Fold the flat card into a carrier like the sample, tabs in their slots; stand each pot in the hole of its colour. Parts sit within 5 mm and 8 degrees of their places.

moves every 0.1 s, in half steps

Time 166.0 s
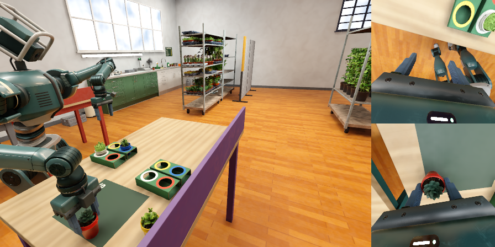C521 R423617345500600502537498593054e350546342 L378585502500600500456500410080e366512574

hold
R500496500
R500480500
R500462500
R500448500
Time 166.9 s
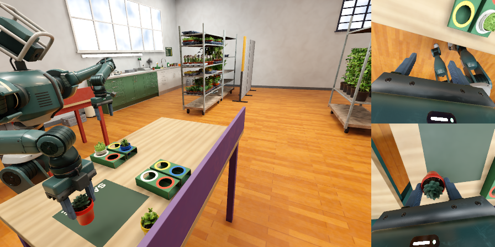C521 R424602345500600502537498593054e348542341 L378585502500600500456500410080e366512574

hold
hold
hold
R494490531500496500500
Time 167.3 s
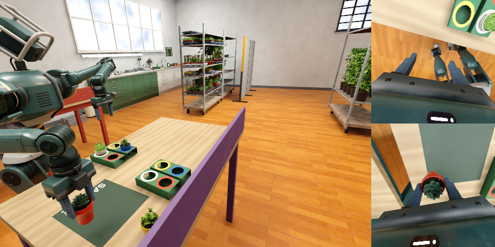C521 R423602345500600502537498593054e348541341 L378585501500600500456500410080e366513574

R489482562500490500500
R483482585500486500500
R480488593500484500500
R479494600500484500500
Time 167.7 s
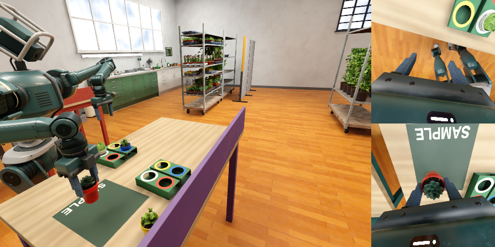C521 R420599364500600502527498596054e347540341 L378585502500600500456500410080e366513574

R479496600500486500500
R479498600500484500500
R479500600501484501500
R480502602501484501500e535498518
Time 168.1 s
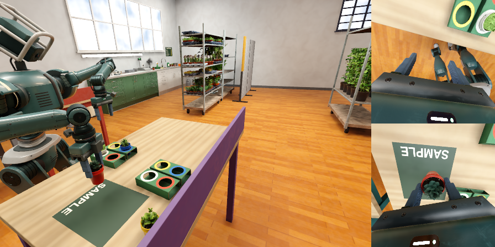C521 R415598385500600502516498599054e351541343 L378585502500600500456500410080e366513574

R481502600500484500500e540498523
R479500600500484500500
R477502599501486501500
R479506600501484501500
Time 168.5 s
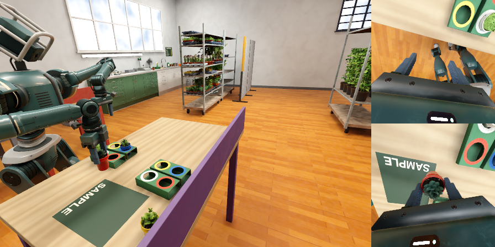C521 R411599407499600502505498600054e360542348 L378585502500600500456500410080e366513574

R481506600500484500500
R481508600500484500500
R480510599500484500500
R480514596500486500500
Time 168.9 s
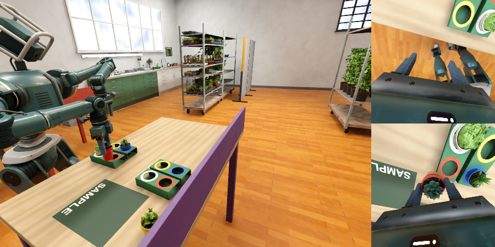C521 R407601428499600501493499600054e372545359 L378585502500600500456500410080e366513574

R481518586500486500500
R486518565501488501500
R491512537
R499506516
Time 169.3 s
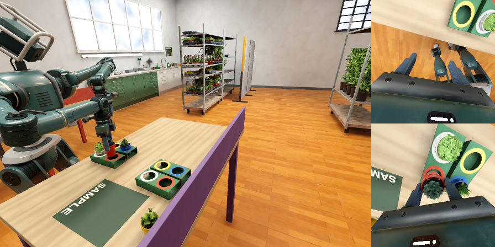C521 R404604441499600501486498599054e379548368 L378585502500600500456500410080e366513574

hold
R500500500
hold
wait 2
R501516501
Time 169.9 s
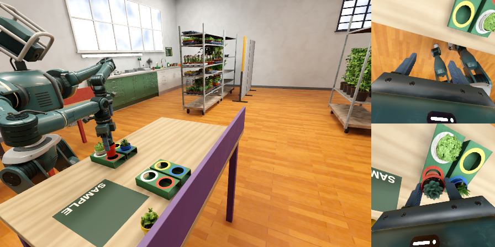C521 R404604441499600502486498599054e379548369 L378585502500600500456500410080e366513574

R503534503
R503546503
R503546503
R501538501
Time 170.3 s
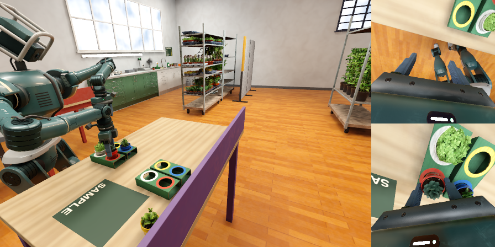C521 R405614441498600502486498599054e379552370 L378585502500600500456500410080e366513574

R500526500500498500519
R500512500
R499504501
hold
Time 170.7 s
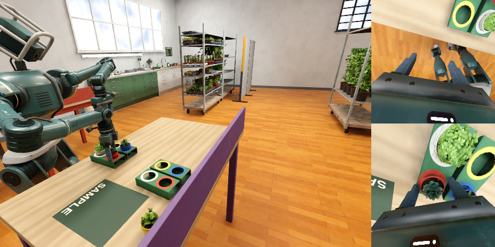C521 R405616441499600502486498599073e378554370 L378585502500600500456500410080e366513574

R500496500
R500472500
R499442499
R500418497
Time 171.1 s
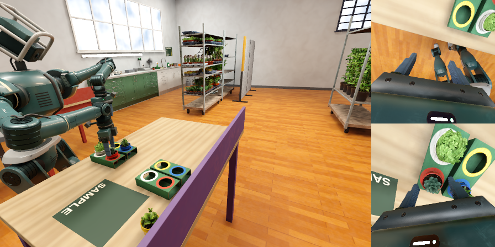C521 R404608441499600502486498599073e379551370 L378585502500600500456500410080e366513574

R504410490499502499500e503452489
R521430459499508493500
R543456427496512487503
R552476408494514486500
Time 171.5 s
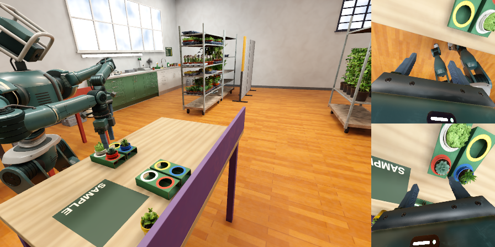C521 R411595431505600500492501600076e376543364 L378585502500600500456500410080e366513574

R557486404494516486500
R558492402496516484500
R560496404496516484500
R558498402496516484500
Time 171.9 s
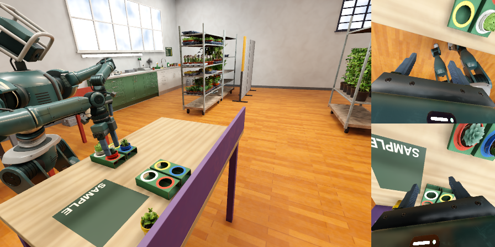C521 R423593410516599495504504600076e368541354 L378585502500600500456500410080e366513574

R558498402497514486504
R557500404499514484500
R558500402497516483500
R558502402497516483500
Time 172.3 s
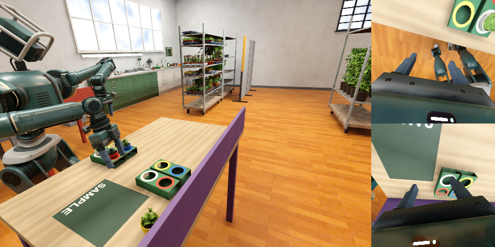C521 R435593389526596491516505599080e361541349 L378585502500600500456500410080e366513574

R558502405497514483500
R558502405497514483500
R560504404500514483500e490494493
R557508404500514483500e493500496
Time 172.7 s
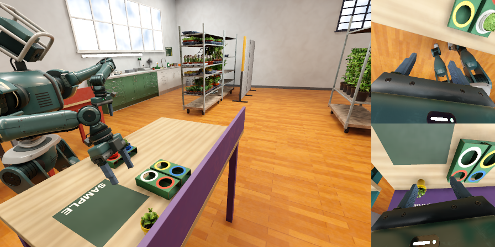C521 R448595368536592487526503596080e358541347 L378585502500600500456500410080e366513574

R555508405500514483500e500504500
R555514411500514483500
R551516421500512483500
R534516443500508489500
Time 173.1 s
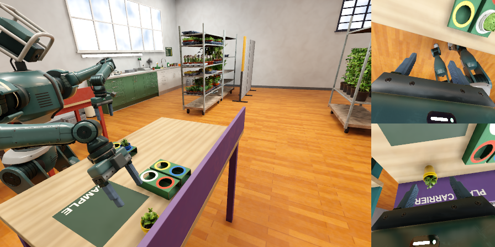C521 R458598349545588484535499594080e359543348 L378585502500600500456500410080e366513574

R520510469501504493500
R510506490500502497500
hold
hold
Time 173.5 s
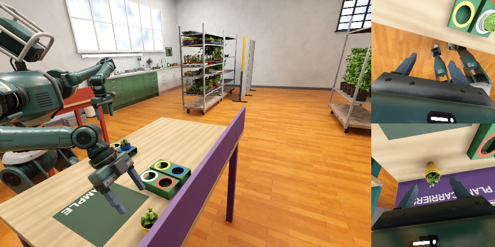C521 R460599347546587483536499593080e360543348 L378585502500600500456500410080e366513574

hold
R516526490
R533554482
R542570480
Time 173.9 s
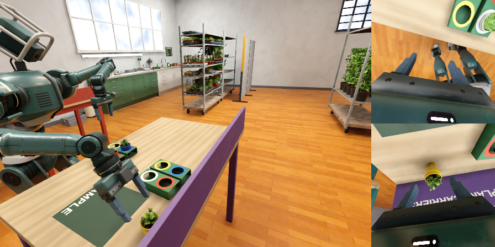C521 R464606344546587483536499593080e363546351 L378585502500600500456500410080e366513574

R544566482
R537552486
R527536490
R516520496
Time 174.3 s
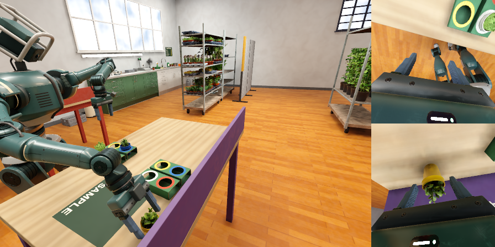C521 R471616342546587483536499593080e373552362 L378585502500600500456500410080e366513574

R507506499
hold
R500498500500500500472
hold
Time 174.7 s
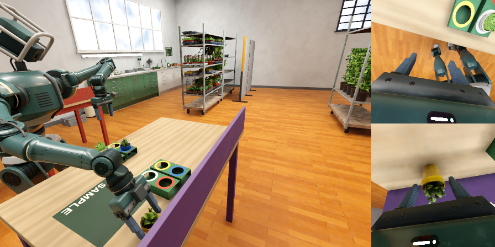C521 R472617342546587483536499593071e374552363 L378585502500600500456500410080e366513574

hold
hold
hold
hold
R500498500
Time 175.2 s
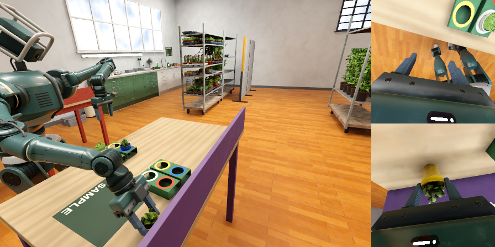C521 R472617342546587483536499593054e374552363 L378585502500600500456500410080e366513574

R500482500
R500462500
R499446499
R499442499
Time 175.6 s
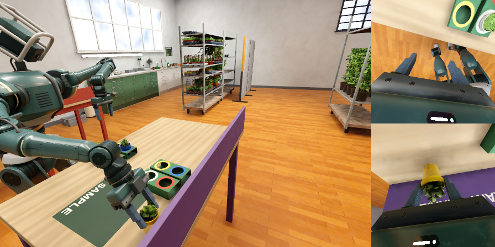C521 R471608341546587483536499593054e373549361 L378585502500600500456500410080e366513574

R499450501
R499464501
R500480500
hold
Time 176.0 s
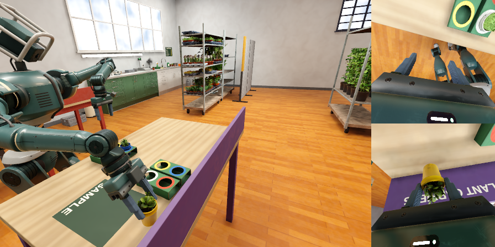C521 R471601342546587483536499593054e372545359 L378585502500600500456500410080e366513574

hold
hold
R493474510500496500500
R484446524500490500500
R474430540500484503500
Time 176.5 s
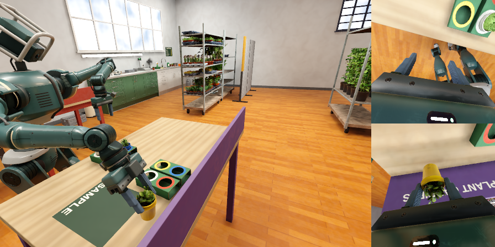C521 R470596344546587485533499594054e369543356 L378585501500600500456500410080e366513574

R467432555500482503500
R460440568500482503500
R455452573501482504500
R453460581501482504500
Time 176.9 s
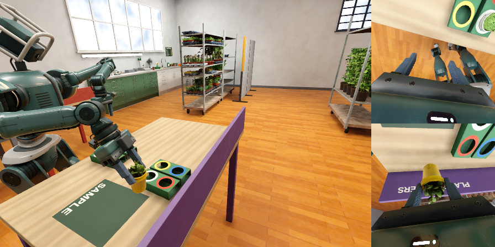C521 R462583357546588491520499598054e363539350 L378585502500600500456500410080e366513574

R452468585500482503500
R449474588500482503500
R448478586501482504500
R449482588503482503500
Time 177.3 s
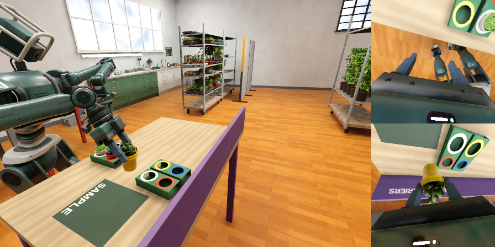C521 R452577375545589497508500600054e358537347 L378585502500600500456500410080e366513574

R450486589501482501500
R450490589501482501500
R450492589501482501500
R449496588501482501500e507492504
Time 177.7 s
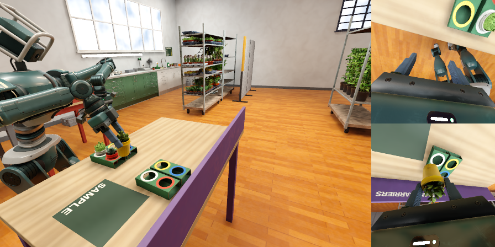C521 R441575394544589504495499600054e358537346 L378585502500600500456500410080e366513574

R448498589501480501500
R449500588500480500500
R450504586500482500500
R450506586501482501500
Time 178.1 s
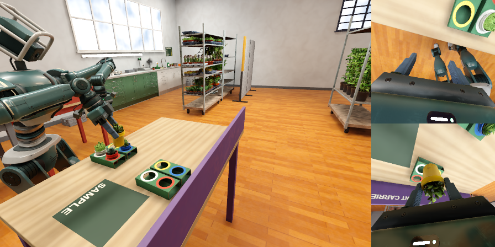C521 R430574413544589510481499598054e361536348 L378585502500600500456500410080e366512574

R449510588501482501500
R449512588500482500500
R450514586500482500500
R450516586501482499500e537500534
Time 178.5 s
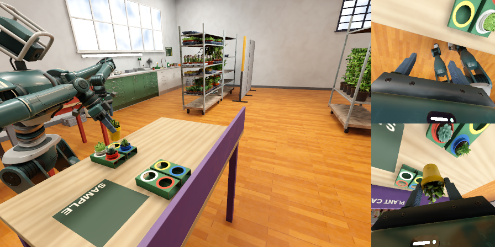C521 R419577432542589516468499595054e368537354 L378585502500600500456500410080e366512574

R450520583501482499500
R450524583501482499500
R450528583501482499500
R453534583501482499500
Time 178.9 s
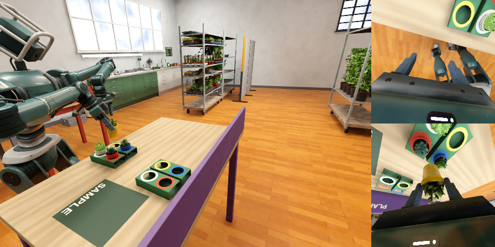C521 R409582450541589522456498590054e376539363 L378585502500600500456500410080e366513574

R455542579501482499500
R459552572503482497500
R462560566503482497500
R470568549501484499500
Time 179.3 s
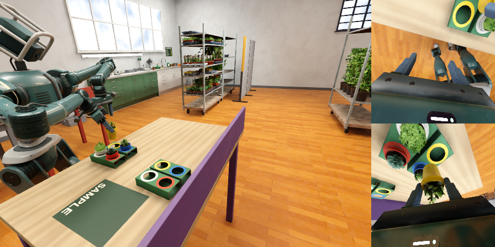C521 R401591464539588527445498584054e383546375 L378585502500600500456500410080e366513574

R480568534501486499500
R490550518501490499500
R494526508501494499500
R499508501
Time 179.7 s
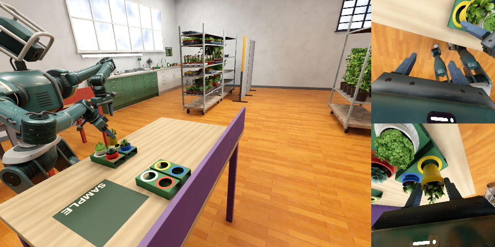C521 R397604471538587532438498578054e383552379 L378585502500600500456500410080e366513574

R500502500
hold
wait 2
R503504500
R506512500
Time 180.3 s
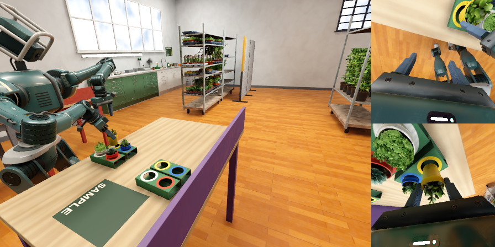C521 R397604471538587532438498578054e383553378 L378585502500600500456500410080e366513574

R504526499
R501536499
R500540500
R499536499
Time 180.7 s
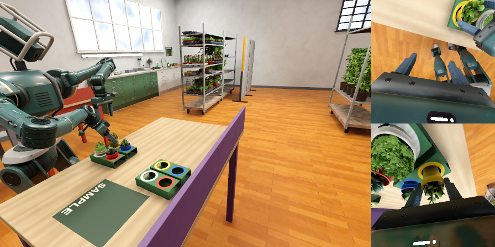C521 R397611471538587532438498578054e382556378 L378585502500600500456500410080e366513574

R499530499
R500522500500500500519
R500512500
hold
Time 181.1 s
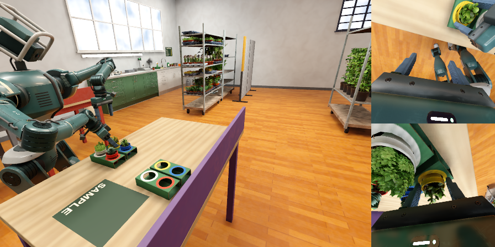C521 R397616471538587532438499578066e382559379 L378585502500600500456500410080e366513574

hold
R500496500
R500472500
R500442500
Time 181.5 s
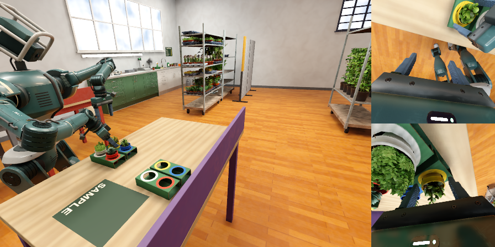C521 R397614471538587532438498578073e382558378 L378585502500600500456500410080e366513574

R499418501
R499410496
R492420463494500506500
R483438426489500514503
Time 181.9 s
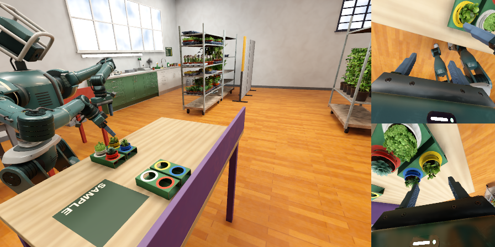C521 R397596468536588530438499578073e383547376 L378585502500600500456500410080e366513574

R478458404487500518500
R478470395484500518500
R476478394484500518500
R476480391484500518504
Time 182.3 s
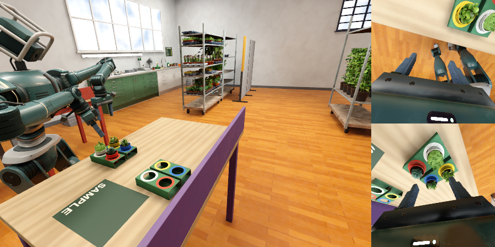C521 R392588446524595521438499578076e373539360 L378585502500600500456500410080e366513574

R476482391486500520500
R476486391486500520500
R476488391484500518500
R476492391484500518500
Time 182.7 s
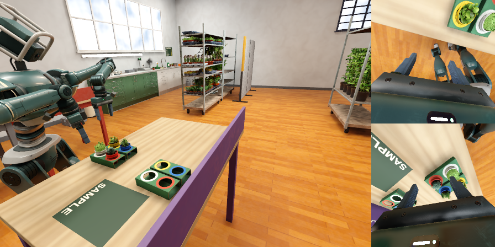C521 R387585423511599511438498578080e357536346 L378585502500600500456500410080e366513574

R478498395486500517500
R480502401487500516500
R485508428490500513500
R490510459492500508500
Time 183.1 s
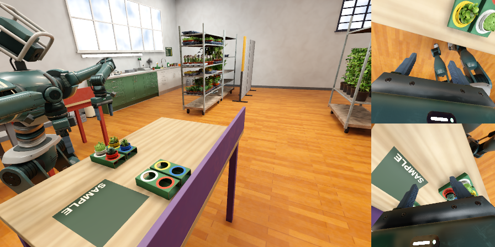C521 R383585404500600503438498578080e342536338 L378585501500600500456500410080e366513574

R497508480
hold
hold
hold
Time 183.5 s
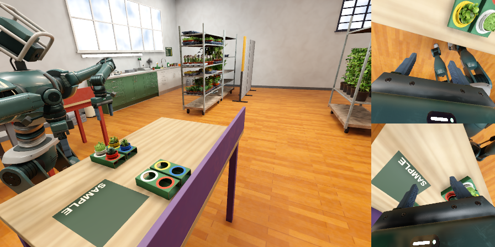C521 R382586401498600501438498578080e341536338 L378585502500600500456500410080e366513574

hold
hold
hold
hold
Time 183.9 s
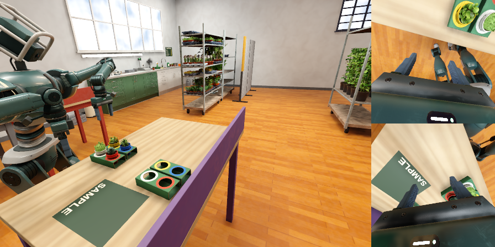C521 R382586401498600501438498578080e341536338 L378585502500600500456500410080e366513574

hold
hold
hold
hold
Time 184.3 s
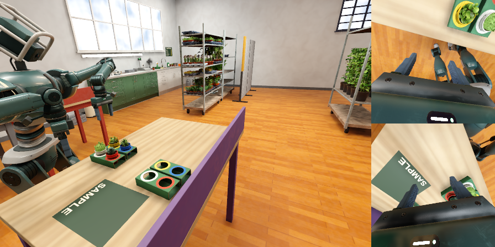C521 R382586401498600501438498578080e341536338 L378585502500600500456500410080e366513574

done
